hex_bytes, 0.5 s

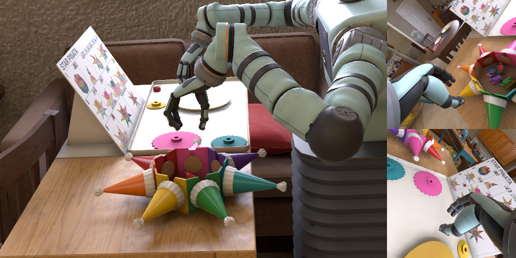R -43 600 1829, 0 100 -1, -79 -1 -61, 31, tips 13 18 105, 18 61 105, 4 61 106. L -40 493 1229, 0 100 0, 95 0 -31, 36, tips 13 -15 105, 18 -64 105, 3 -64 105. Base. Camera 716, -3 38 92, 100 7 0

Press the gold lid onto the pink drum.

4743DB8BB8047F77719F78008008008008008008008008008047FF7FF8008008008C3800800800800800800800800800800800800
